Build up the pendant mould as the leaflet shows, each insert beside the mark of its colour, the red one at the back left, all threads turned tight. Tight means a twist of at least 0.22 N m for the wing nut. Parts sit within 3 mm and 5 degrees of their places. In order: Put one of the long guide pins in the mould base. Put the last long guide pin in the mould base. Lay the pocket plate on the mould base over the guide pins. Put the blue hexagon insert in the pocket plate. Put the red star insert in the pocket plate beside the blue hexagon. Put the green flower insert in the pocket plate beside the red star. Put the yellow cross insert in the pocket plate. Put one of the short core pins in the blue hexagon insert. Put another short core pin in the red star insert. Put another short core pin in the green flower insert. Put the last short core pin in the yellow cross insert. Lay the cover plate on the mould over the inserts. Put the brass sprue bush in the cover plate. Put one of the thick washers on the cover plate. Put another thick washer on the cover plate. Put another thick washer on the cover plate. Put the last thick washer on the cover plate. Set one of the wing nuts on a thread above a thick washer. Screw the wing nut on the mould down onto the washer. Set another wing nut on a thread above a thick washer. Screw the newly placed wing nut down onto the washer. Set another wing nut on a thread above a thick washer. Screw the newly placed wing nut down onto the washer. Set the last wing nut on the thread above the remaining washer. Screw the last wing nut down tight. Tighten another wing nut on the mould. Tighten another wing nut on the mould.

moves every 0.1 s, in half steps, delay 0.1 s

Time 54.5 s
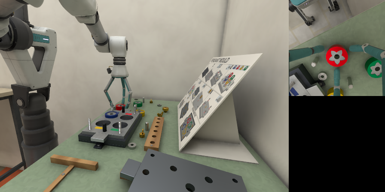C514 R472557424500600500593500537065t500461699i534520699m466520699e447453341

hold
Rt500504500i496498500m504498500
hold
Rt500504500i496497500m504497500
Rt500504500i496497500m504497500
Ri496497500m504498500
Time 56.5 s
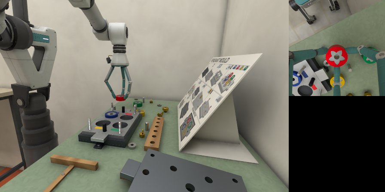C514 R474540417501600500593499538044t500471699i524514699m476514699e439443332

R538478354499492502500e436508402
R540494351497494501500
R540506354498492499500
R533522377
R521544416
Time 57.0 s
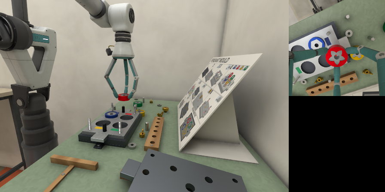C514 R482536386500600501590500543044t500471699i524514699m476514699e427448312

R509548459
R504534486
hold
hold
hold
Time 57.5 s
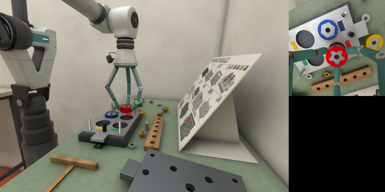C514 R485543377500600500590500544044t500471699i524514699m476514699e426452310

R498514503500498500500e502502501
R500528504m520487493
R501536503
R501536503
R499530502
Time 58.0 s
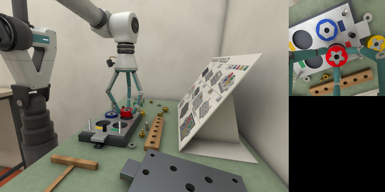C514 R485548377500600500590500544044t500471699i524514699m475514699e427453310

R498524503
R498516503
hold
R499504502
hold
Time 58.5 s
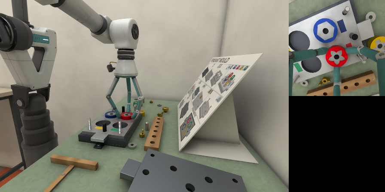C514 R485551378500600500590500544044t500471699i524514699m475514699e427455310

hold
Rt500508498i490494497m510494497
Rt500501500i500500501m500500501
Rt500499500i501500500m499500500
Rt500498500i501501500m499501500
Rt500498500i501501499m499501499
Rt500498500i502501500m498501500
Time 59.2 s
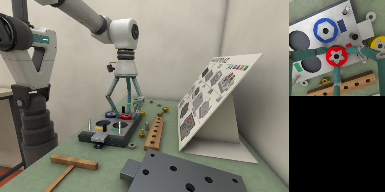C514 R485551377500600500590500544049t500468699i526515699m473516699e427455310

Rt500492500i508504500m493504500
Rt500493500
Ri505503500
hold
R498486503
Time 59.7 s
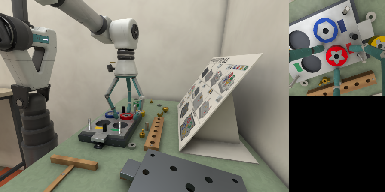C514 R485551377500600500590500544065t500461699i534519699m467519699e427455310

R498460503
R501432522500494500500t500499501
R504414551500484500500e515458533
R510422591498472499500e536454560
R514450626497464501500e560466586
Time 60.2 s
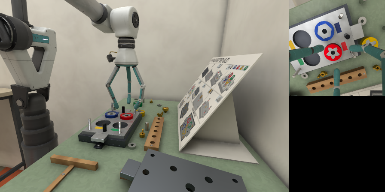C514 R486538384501600500586499551065t500460700i534519699m466519699e429448314

R518480647499458502500e576490603
R520496655500456500500e576500610
R519502657500454500500e569506613
R519502657501454498500e564512617
R518514651500456500500e560522616
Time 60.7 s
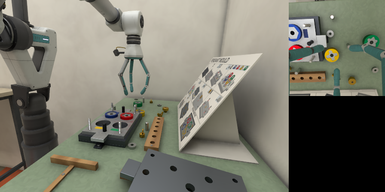C514 R490535416500600499565501576065t500460700i534519699m466519699e444447339

R518538640500460500500e552534611
R513560609501468498500
R508572568501480498500
R502564532501490498500
hold
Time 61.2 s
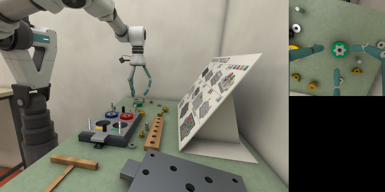C514 R493546437500600499548501588065t500460700i534519699m466519699e453455357

hold
R497504501
hold
hold
R500508504500482500500
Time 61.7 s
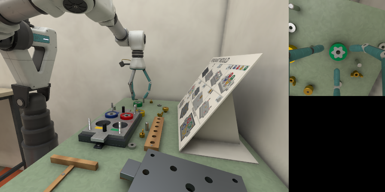C514 R493548437500600500547500588065t500460700i534519699m466519699e453456357

R501514505500464500500
R501524505500448500500e507524504
R501532505500446500500e507526504
R501540505500460500500e505524503
R500544504500478500500
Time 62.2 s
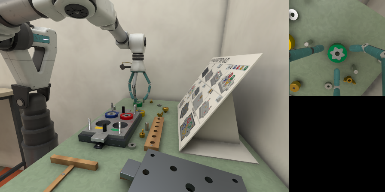C514 R493553438500600500518500598065t500460700i534519699m466519699e454460357

R498534503
hold
R499506502
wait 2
Rt500505500i496498500m504498500
hold
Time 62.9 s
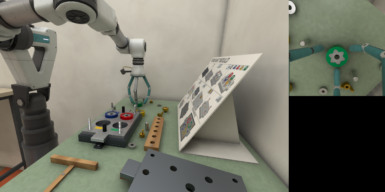C514 R493557438500600500514500599065t500460700i534519699m467519699e454462358

Rt500506500i496498500m504498500
Rt500506500i496498500m504498500
Rt500506500i496498500m504498500
Rt500506500i496497500m504497500
Rt500506500i496497500m504497500
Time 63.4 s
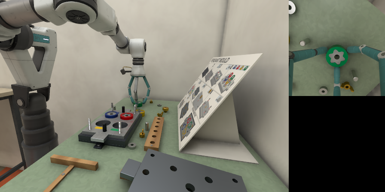C514 R493557438500600500515500599048t500470700i527516699m473516699e454462358

Rt500502499i499500500m500499500
Rt500507498i492495498m508495498
Rt500513496i484490495m516490495
Rt500518495i478487493m522487493
Rt500517495
